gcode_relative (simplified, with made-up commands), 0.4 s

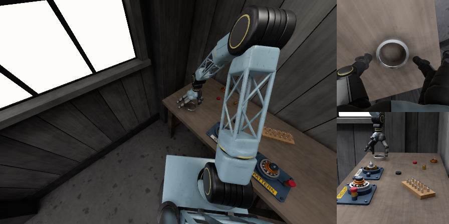R 673 56 917, 0 0 -100, -25 97 0, 112, tips 0 -69 176, 30 125 157, 0 67 178, -30 125 157. Base. Camera 12 210 1689, 58 5 -81, 9 -100 0

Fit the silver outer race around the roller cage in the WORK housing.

G91 G1 X-0.2 Y0.0 Z-19.9 A0.0 B0.0 C0.0 S113.0
